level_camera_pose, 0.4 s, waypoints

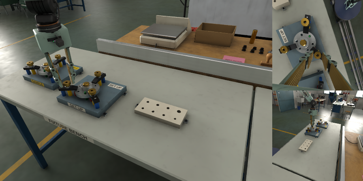R -352 458 751, 0 100 0, -85 0 -53, 42. Base. Camera 579, -3 58 81, 100 5 0
R412615438500600500415500447042 B500500500

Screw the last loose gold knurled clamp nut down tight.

R417600435500600500415500447084
